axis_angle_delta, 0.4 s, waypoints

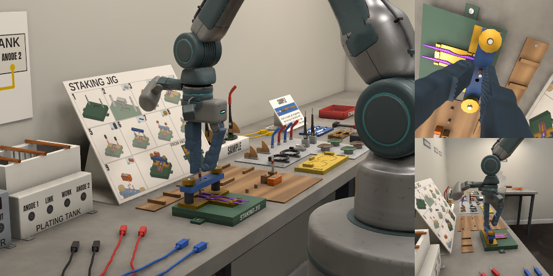R 504 89 90, 0 0 -100, 91 42 1, 15. Base. Camera -689 866 454, 81 -55 -21, -56 -83 -1

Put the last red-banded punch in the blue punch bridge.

position: 1.3 -4.2 3.9; rotation: -0.90 -0.11 -0.42 0.6
base: 0.0 0.0 0.0
